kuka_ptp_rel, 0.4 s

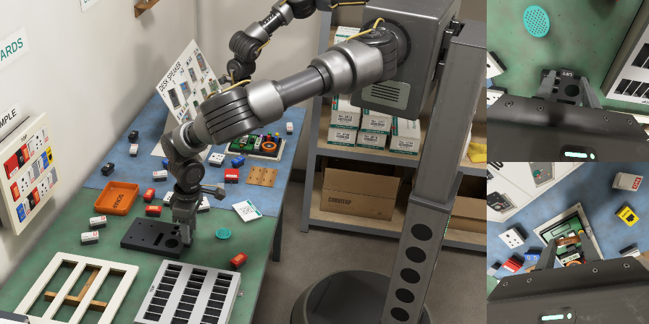R joints 86 -8 -128 62 -54 12 -15, 562 -21 91, 0 0 -100, 0 -100 0, 45. L joints 80 63 -121 90 -50 -5 -49, 426 515 60, 0 0 -100, -23 97 0, 46. Torso joints 883. Base. Camera -215 1427 1045, 38 -73 -56, -88 -47 2

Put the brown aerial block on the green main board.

R: PTP_REL {A1 -5.32, A2 -3.42, A3 0.97, A4 -10.01, A5 -1.76, A6 0.38, A7 -17.94}
R: GRIP(34.5)
L: PTP_REL {A1 -0.11, A2 -0.02, A3 -0.01, A4 -0.07, A5 0.13, A6 -0.01, A7 -0.04}
SET_torso({t1 0.8})
